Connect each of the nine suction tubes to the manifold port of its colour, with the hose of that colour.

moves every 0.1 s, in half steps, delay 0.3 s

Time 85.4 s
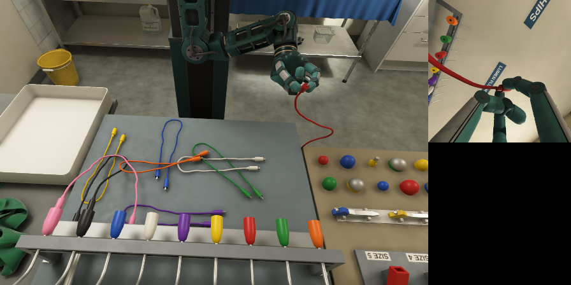C552 R552595354501486401503401514022t500530606i512507650m488507649e489606423

R514594432553502498500
R511594429550502497500
R509594427548502497500
R505592428546502498500
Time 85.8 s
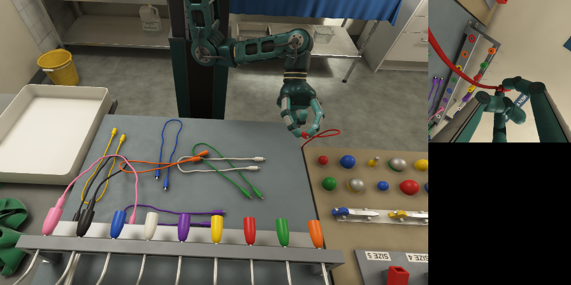C552 R556618340499524403501403476022t500530606i512507650m488507649e499605418

R505590426544502498500
R503580430538502499500
R502570435534500498500
R500558445528500499500
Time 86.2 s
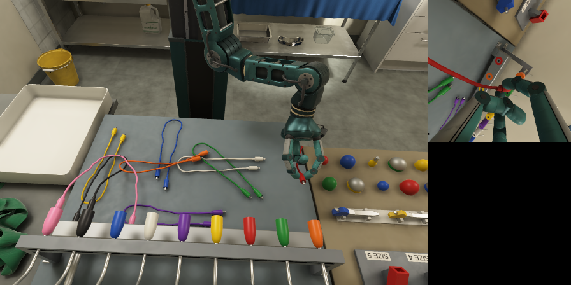C552 R558639324497557418498418443022t500530606i512507650m488507649e509601405

R498538458518500499500
R497520474510500498500
R498508488
hold
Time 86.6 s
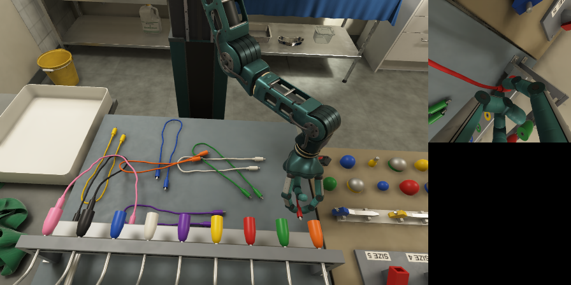C552 R559656310497576435497435424022t500530606i512507650m489507649e518590385

hold
hold
hold
hold
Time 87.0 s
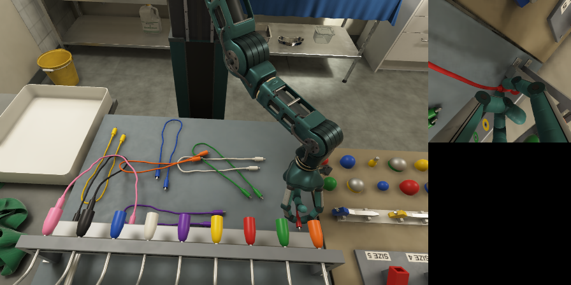C552 R558658307498578438496438422022t500530606i512507650m488507649e520586380

hold
hold
hold
hold
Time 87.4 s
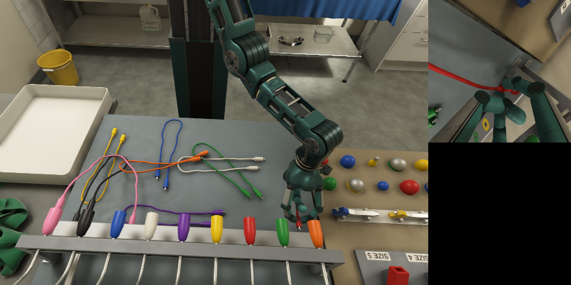C552 R558658307498578438496438422022t500530606i512507650m488507649e520586380

R499500494
R498498490502498502500
R497498486
R499500486500500500500
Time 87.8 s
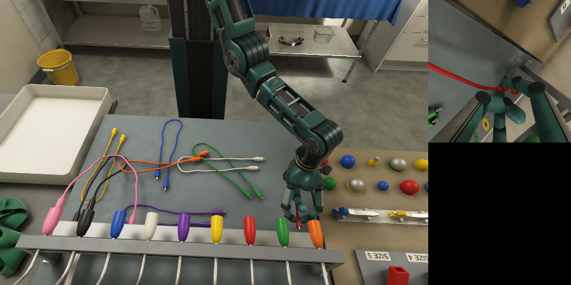C552 R558658307498578438496438422022t500530606i512507650m488507649e520586380

R499498484
R499498484
R500498480
R500498476
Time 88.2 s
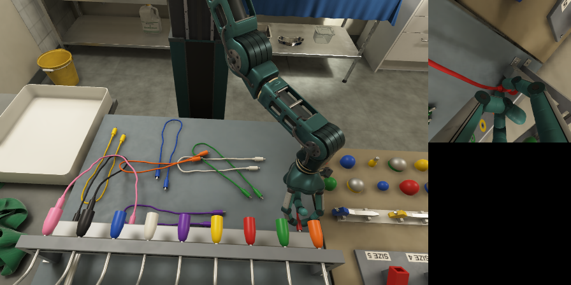C552 R558658304498579438497438421022t500530606i512507650m489507649e521584377

R498500478
R495500483
R496498489
R497498496
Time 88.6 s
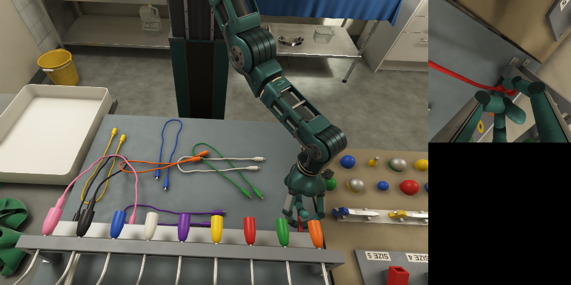C552 R558658303498579439498439421021t500530606i512507650m489506649e523581374

R498500498
hold
R499500496
hold
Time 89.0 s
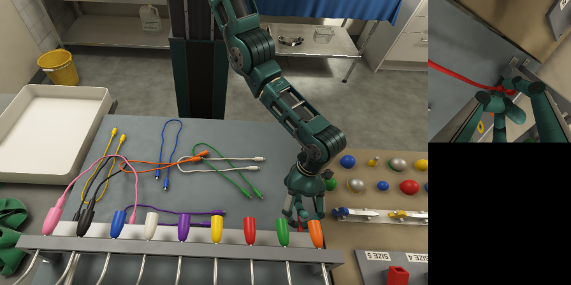C552 R558658303498579438497438421021t500530606i513507649m489506649e522582375

hold
hold
hold
hold
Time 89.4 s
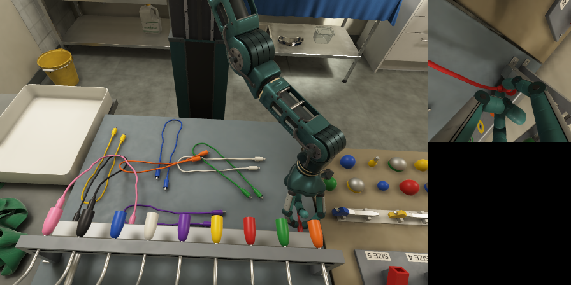C552 R558658303498579438497438421021t500530606i513507650m489506649e522582376

hold
hold
hold
hold
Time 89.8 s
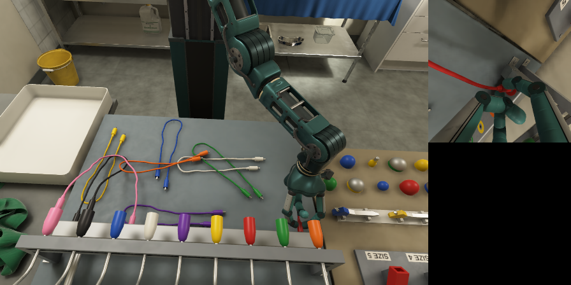C552 R558658303498579438497438421021t500530606i513507650m489506649e522582376

Ri499499497m501500497
Ri511506498m489506498
hold
Ri511506497m489506497
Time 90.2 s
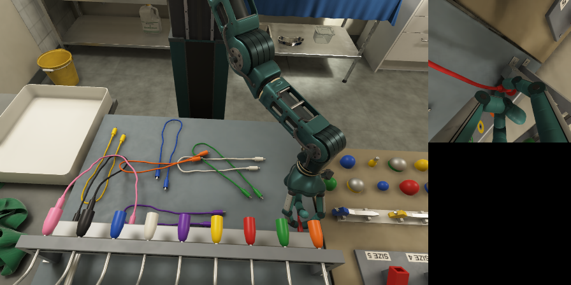C552 R558658303498579438497438421021t500530606i513507650m489506649e522582376

Ri506503502m493504502
Ri500500504m498501505
Ri496498504m503498504
Ri496498503m503498504
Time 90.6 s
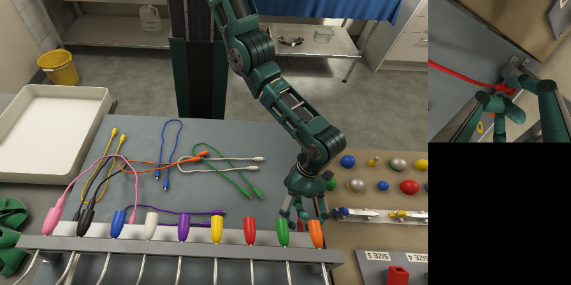C552 R558658302498579438497438421036t500530606i522513647m479512646e522582375

hold
hold
Ri499499501m501499501
hold
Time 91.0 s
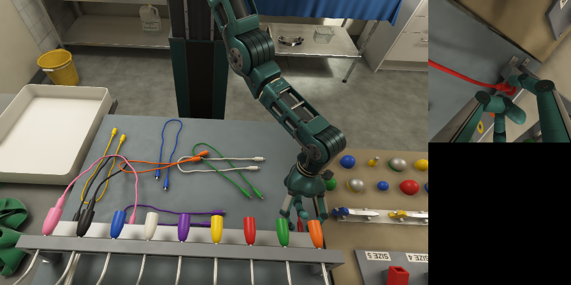C552 R558658303498579438497438421037t500530606i522513651m479512650e522582375

R501500504500502500500
R503500518500506500500
R507502527500510500500
R506502519500508500500
R503500508500504500500
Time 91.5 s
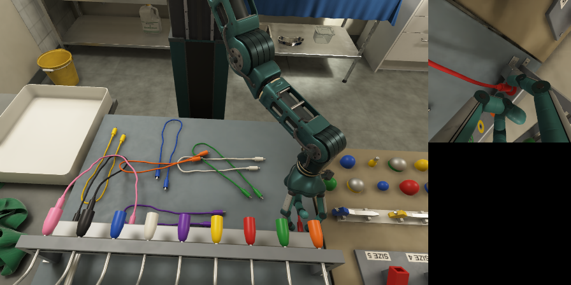C552 R558658303497579438496438421035t500530606i520512653m480512653e522582376

hold
hold
hold
hold
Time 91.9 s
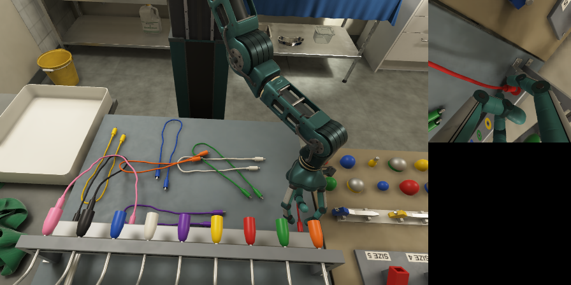C552 R559659307494579439492438422035t500530606i520512653m480512653e522584379

Ri485491497m515491497
Ri478488488m522488488
Ri478487487m522487487
Ri479488484m521488484
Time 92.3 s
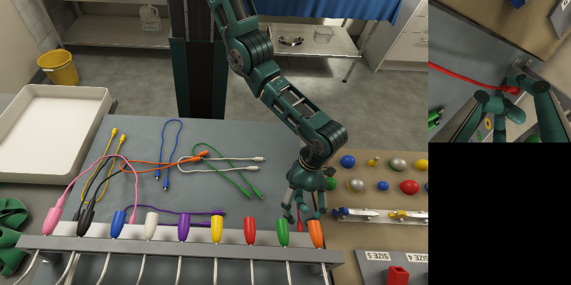C552 R559659307494579439492438422034t500530606i520512653m480512653e522584379

Ri480488484m520488484
hold
hold
hold
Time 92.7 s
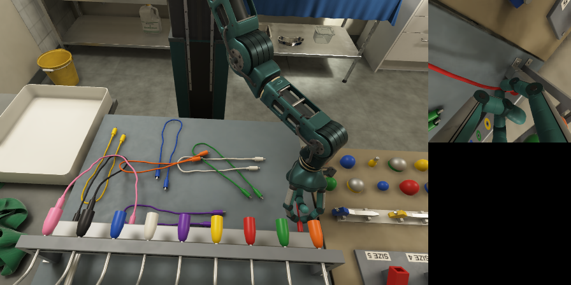C552 R559659306494579439492438422017t500530606i509505649m491505649e522584378

hold
R499500496
R498498488500498500500
R494496481500494500500
R493494473500492500500
R494490465498494498500
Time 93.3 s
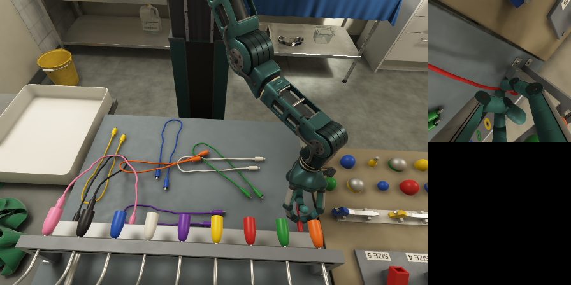C552 R559659306494579439492439421017t500530606i509505648m491505648e523584378

R496488458496496499500
R496488456
R497490460
R497488460
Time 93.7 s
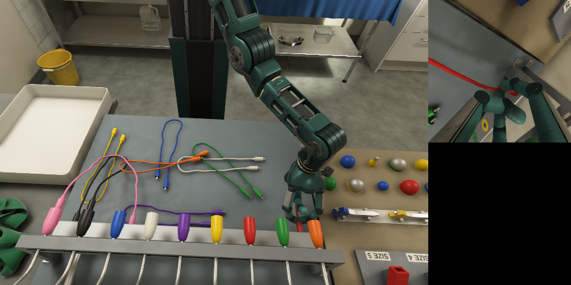C552 R558659306497580440497440420016t500530606i508505648m491505648e522582376

R497488464
R497490486
R497494507
R496496503
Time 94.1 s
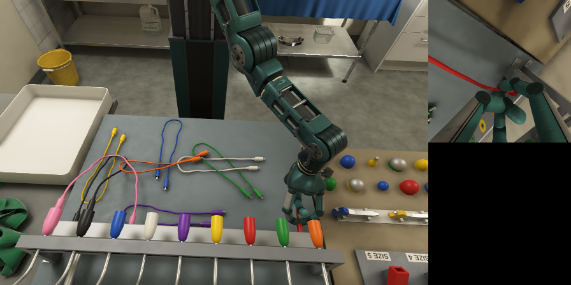C552 R558659305497580440498440420016t500530606i508505647m491505647e523581374

R497498494
R499496492
hold
R499498492
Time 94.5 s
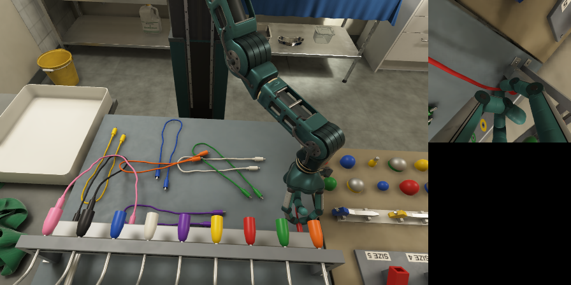C552 R558658305497579439497439421017t500530606i509505648m491505648e521585378

hold
R497498492i497498497m504498496
Ri511506498m489506498
hold
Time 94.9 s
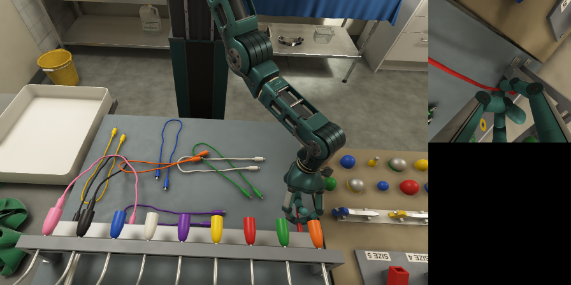C552 R558658305497579439497439421016t500530606i508505648m491505648e521584377

Ri511506498m489506498
Ri514508501m490506501
Ri506504505m496502505
Ri500500505m501500505
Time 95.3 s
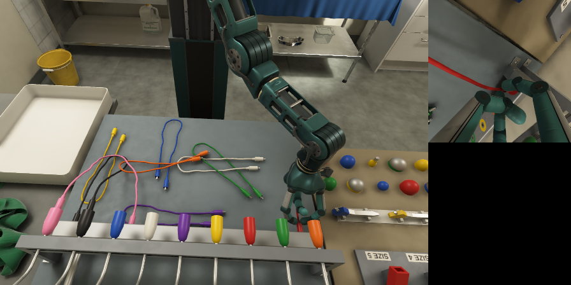C552 R558658304497579438497438421025t500530606i514508645m485509645e521584377

Ri495497504m503498504
Ri496498503m502499503
hold
hold
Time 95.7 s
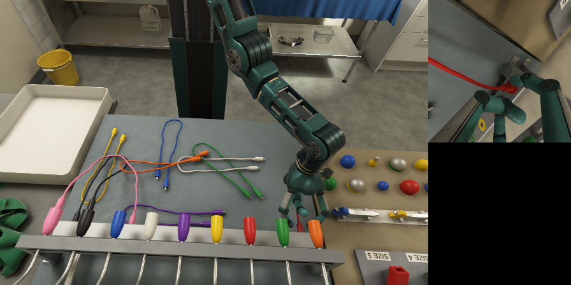C552 R558658304497579438497438421040t500530606i524514649m477513649e521584377

hold
R503502516502504500500
R506506531504508499500
R506510542506510499500
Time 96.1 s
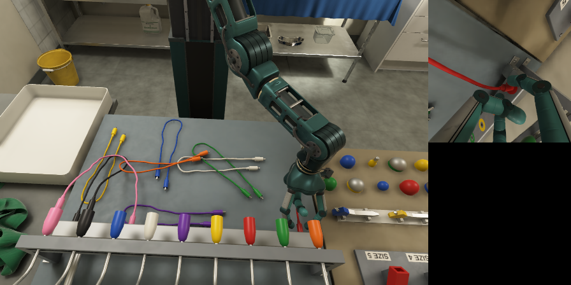C552 R558658304497579438497438421035t500530606i521512652m479512652e521584377

R506516546508514499500
R505522538510514498500
R505522526510512498500
R503514514
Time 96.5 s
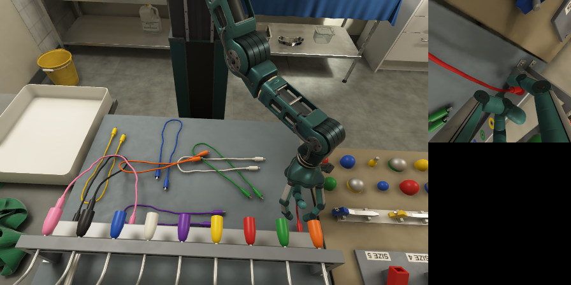C552 R559660311494581441492441420035t500530606i521512652m479512652e521586380

R501504504502502500500
hold
hold
Ri486492498m514492498
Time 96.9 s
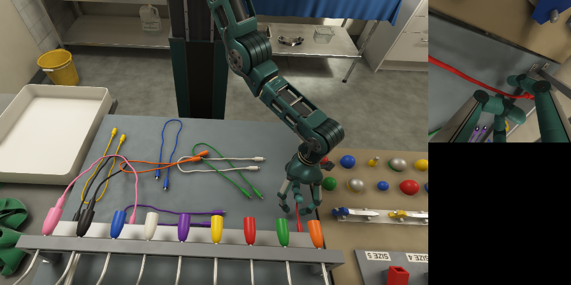C552 R560664316490584446485445418035t500530606i521512652m479512652e522586381

hold
Ri485491497m515491497
Ri490494497m510494497
Ri494497498
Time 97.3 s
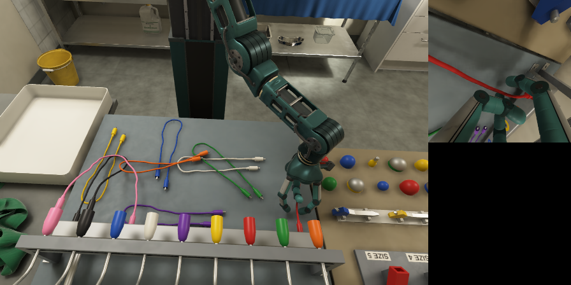C552 R559663316490584446485446417026t500530606i515509652m485509652e522586381

hold
hold
hold
hold
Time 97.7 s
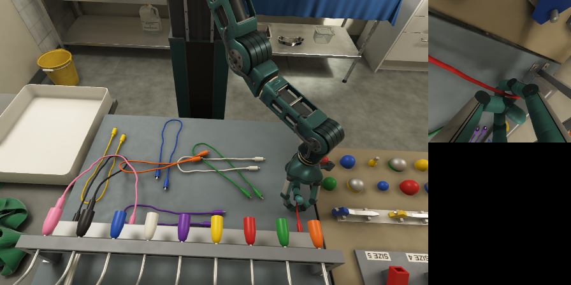C552 R560663316490584446485446417013t500530606i506504651m494504651e522586381

R506494519
R513490538
R516486556502500500500
R518484564
R519484568
R519484570
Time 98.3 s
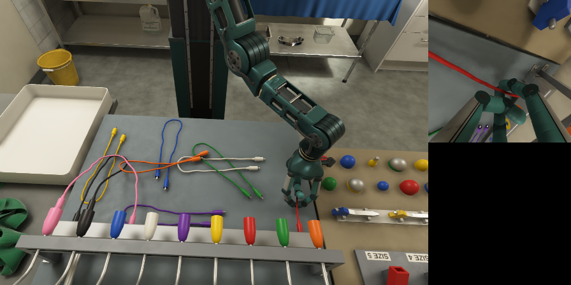C552 R561662320490584447485446417013t500530606i506504651m494504651e521589385

R519484570502500500500
R517486570
R517488570m503498498
R518488574
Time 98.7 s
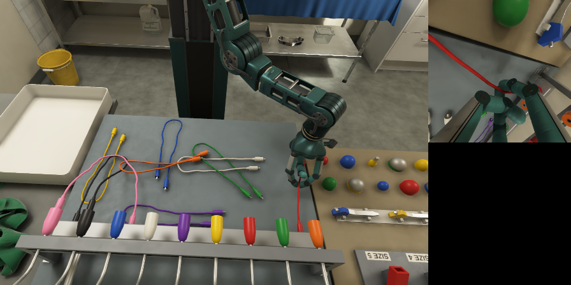C552 R565659335491584447485446417012t500530606i506504651m494503651e519594395

R518488574
R516488576500496500500
R517488580500494500500
R517488578500494500500
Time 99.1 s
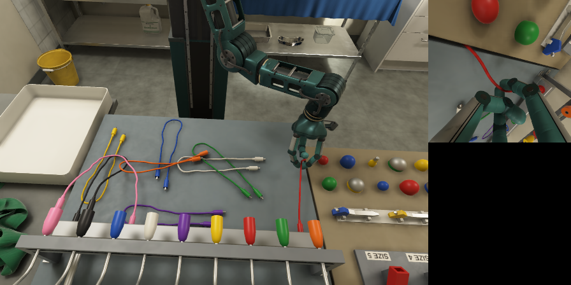C552 R569656349491585448485447417014t500530606i508505652m495503650e517598403

R515490572500492500500
R513492569500492500500
R512494567502492502500
R512494567502490500500
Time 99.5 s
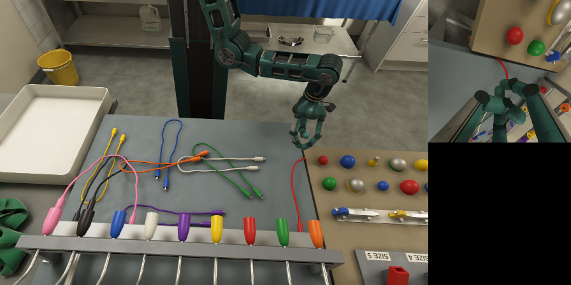C552 R572654366493585447488447416013t500530606i508505652m496503650e515600410

R511494561500490500500
R507498550500492500500
R503498528
hold
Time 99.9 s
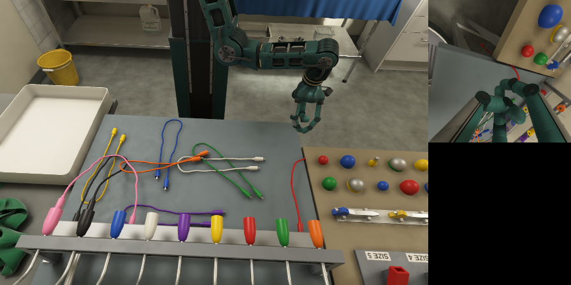C552 R575652381496585447494447415013t500530606i508505652m496503650e514601415

hold
hold
hold
hold
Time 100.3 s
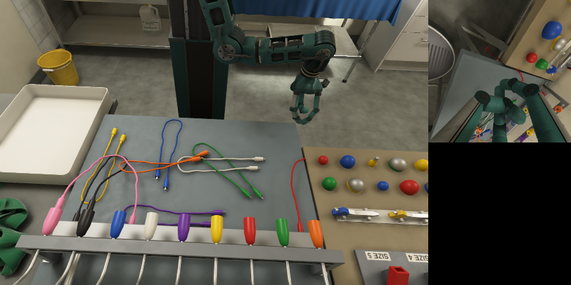C552 R576651388498585447497447415013t500530606i508505652m496503650e513602418

Ri512507500m486508502
hold
Rm486508503
Ri506503501
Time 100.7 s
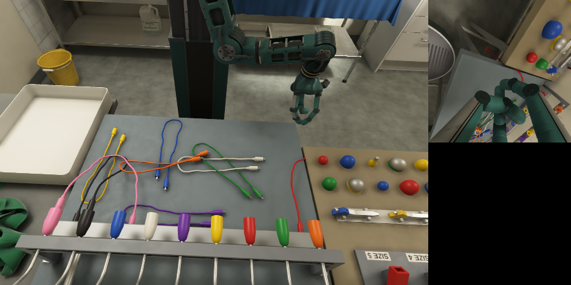C552 R576651388498585447496447415013t500530606i508505652m496503650e513602418

hold
hold
hold
hold
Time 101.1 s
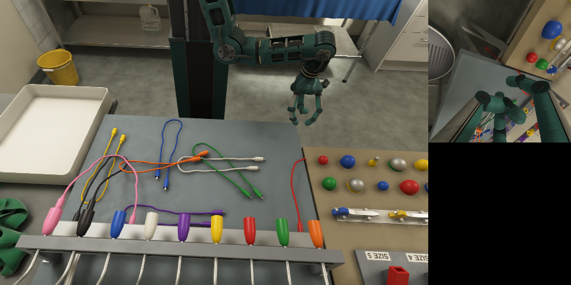C552 R576651388498585447496447415033t500530606i519511652m481511652e513602418

hold
R493498473
R487496441500502498500
R481496418499502494500
R476496405499502494500
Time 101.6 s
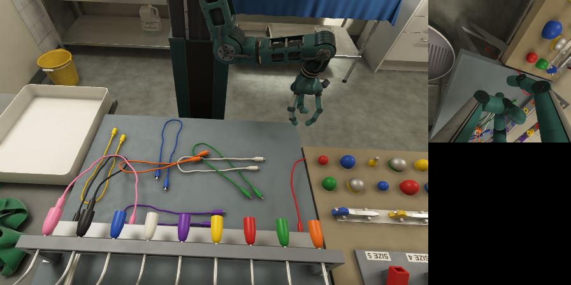C552 R576651387498585447497447415034t500530606i520512652m480512653e513602418

R473498397499502494500
R475498399499502494500
R476498401497502494500
R476500401497502494500
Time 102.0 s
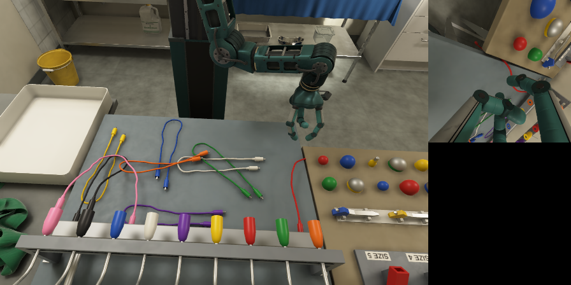C552 R572651369500585447493447415034t500530606i520512652m480512653e511602413

R475504399497502494500
R473508399499502494500
R474512401499504494500
R476522405497504494500
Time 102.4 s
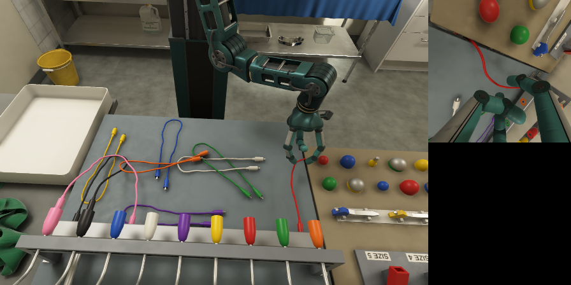C552 R566651346504584446490447416034t500530606i520512652m480512653e511600405

R482544416497502496500
R485558432
R492550459500500498500
R499532484
